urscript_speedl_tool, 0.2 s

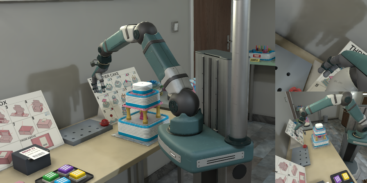R -224 423 1699, 11 98 -16, -56 19 80, 71, tips 15 4 124, 24 90 125, 6 91 125. Base. Camera 1413, -1 25 97, 100 5 0

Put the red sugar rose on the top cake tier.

speedl(in_tool([-0.028, 0.048, 0.234, 0.02, 0.01, 0.06]), a=5)
rq_move(63)
set_thumb([0.000, 0.000, 0.000])
set_index([0.000, 0.005, 0.000])
set_middle([0.000, 0.000, 0.000])
set_base([0.000, 0.000, 0.00])
